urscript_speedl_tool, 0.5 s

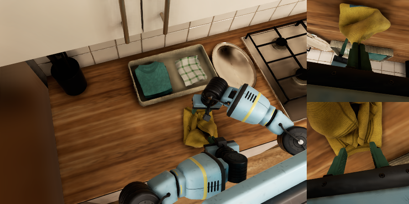R 213 973 407, -8 100 0, -100 -8 -1, 49. L 231 897 255, -10 77 63, -99 0 -16, 2. Base. Camera 1944, 0 91 42, 100 -1 0

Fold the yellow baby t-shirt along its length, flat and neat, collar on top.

speedl(in_tool([-0.001, -0.005, 0.051, 0.02, 0.01, -0.11]), a=5) # right
rq_move(140) # right
speedl(in_tool([0.000, 0.000, 0.000, 0.00, 0.00, 0.00]), a=5) # left
rq_move(255) # left
set_base([0.000, 0.000, 0.000])
